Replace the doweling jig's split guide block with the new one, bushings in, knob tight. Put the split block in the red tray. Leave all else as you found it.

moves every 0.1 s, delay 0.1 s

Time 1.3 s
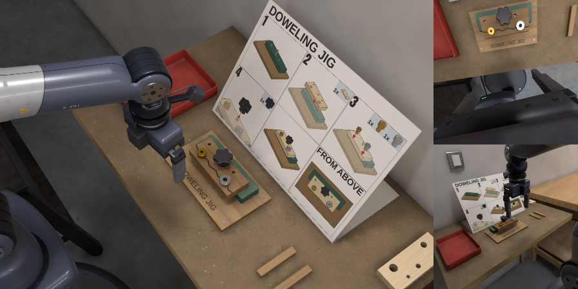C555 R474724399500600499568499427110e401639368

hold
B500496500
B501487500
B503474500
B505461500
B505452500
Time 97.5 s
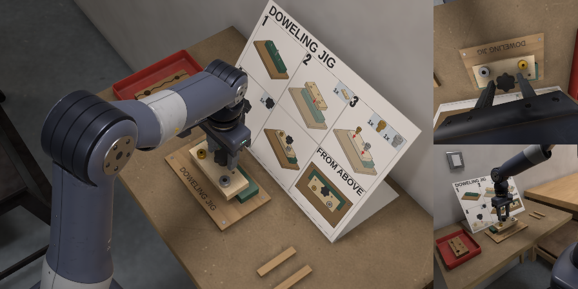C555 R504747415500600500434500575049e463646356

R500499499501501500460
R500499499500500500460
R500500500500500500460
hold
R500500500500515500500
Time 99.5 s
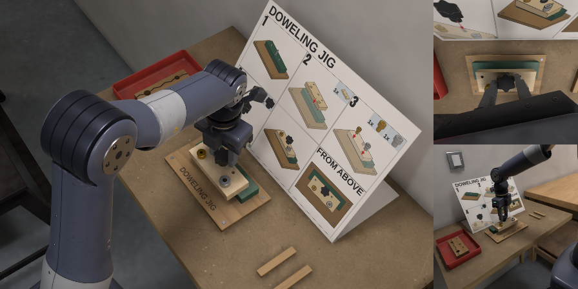C555 R505747415501600500562499422038e463646356

R499500498501559502500
R498500498501559502500
R498500498501560501500
R498500498501558501500
R498500498502559501500
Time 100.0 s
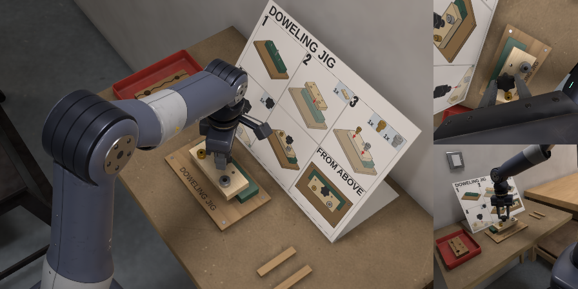C555 R505747415501600499457499410038e463646356

R498500499502559501500
R498500499501560501500
R498500499501559500500
R499500499501558500500
R499500500501559501500
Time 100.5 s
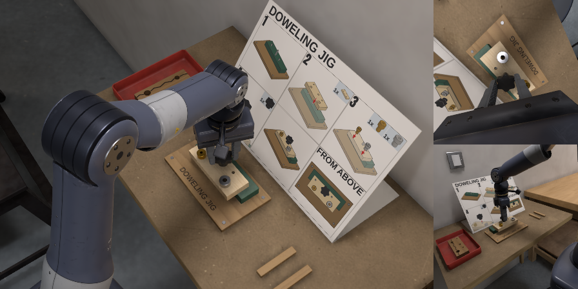C555 R505747415500600500400500499038e463646356

R499500500501544500500
R499500500501521500500
hold
hold
R499500500501500500510
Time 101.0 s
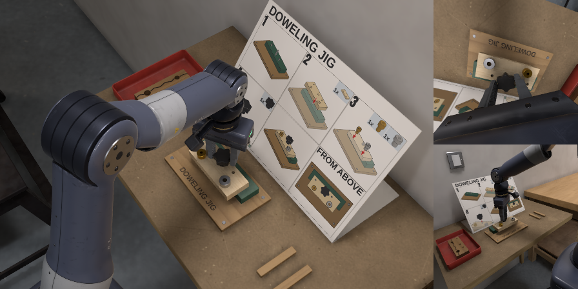C555 R505747415501600500408501538038e463646356

hold
hold
R500499499
R501499499500494500500
R501499499500472500500
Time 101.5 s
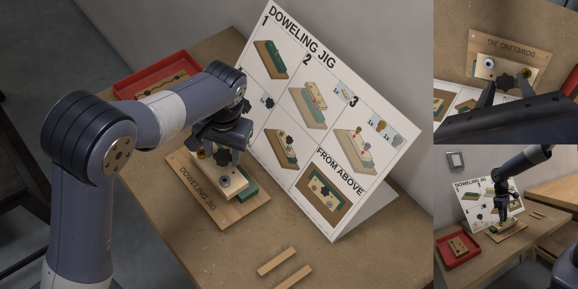C555 R504747415501600500406500535048e463646355

R500500499500451500500
R500499499500443500500
R500499499500441500500
R500500499500442500500
R500500499501442499500
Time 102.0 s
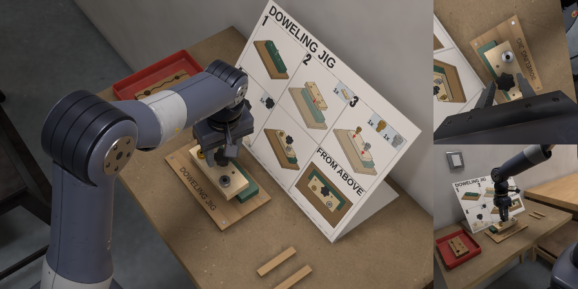C555 R505747415500600500422500438048e463646356

R500499499501441499500
R500499499500441500500
R500500500500440500500
R500500500500442499500
R500499499500441499500
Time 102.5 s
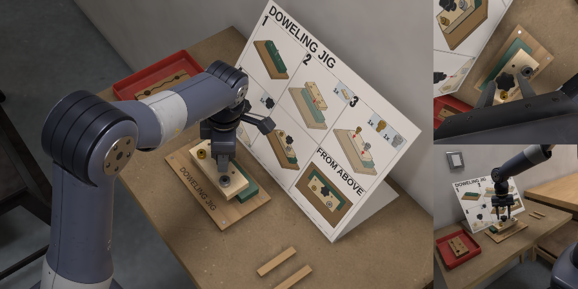C555 R505748415500600500522500403048e463646355

R500499499500442500500
R500500499500441500500
R500500499500441499500
R500499499500442499500
R500499499500440500500
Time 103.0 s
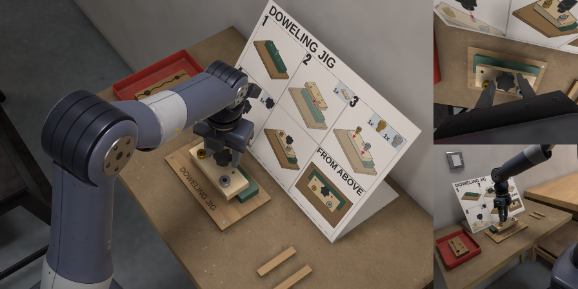C555 R505747415500600500598500478048e463646355

R500500499500442500500
R500500499500442499500
R500499499500442499500
R500499500500440500500
R500500500501442500500
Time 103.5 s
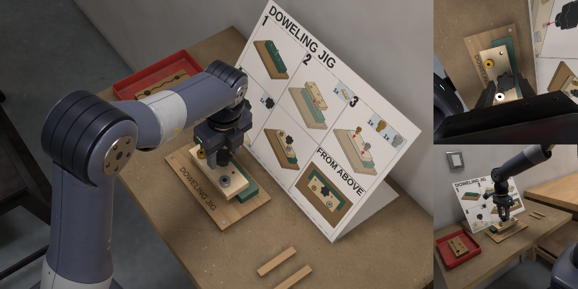C555 R505747415500600500563500578048e463646356

R500500499501442499500
R500499499500440499500
R499499499500441499500
R500500499500440500500
R500499499500447500500
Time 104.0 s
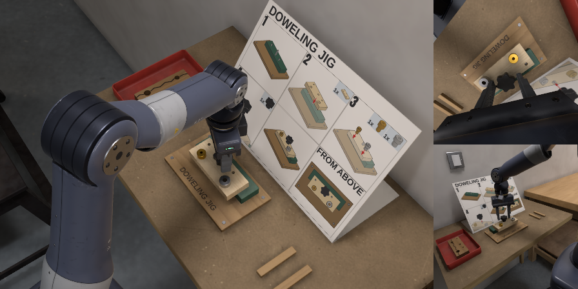C555 R504747415500600500457500590048e463646355

R500499499500469500500
hold
hold
R500500500501500500460
R500500500501500500460
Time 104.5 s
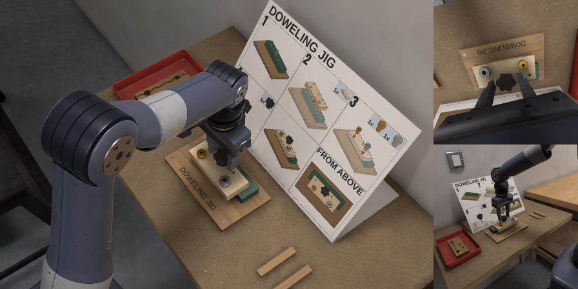C555 R504747415500600500434500575048e463646355

R500499499500501500460
R500499499500501500460
hold
R500499499500515500500
R500499499500539500500
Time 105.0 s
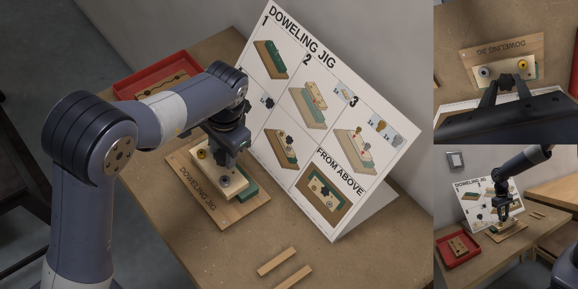C555 R505747415500600500441500581039e463646355

R500499499500554500500
R500499499500558501500
R500499499500559501500
R500499499500560501500
R500499499500560501500
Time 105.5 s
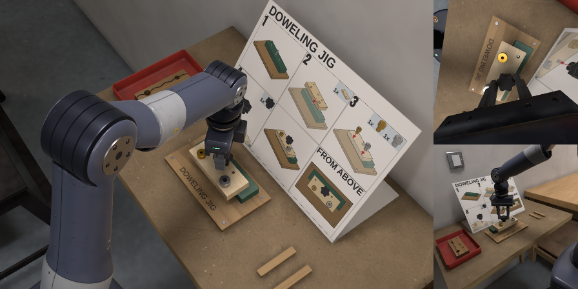C555 R505748415501600500544499590039e463646355

R500499499500559501500
R500499498500559501500
R500499498501558501500
R500499498501559501500
R500499498500558501500
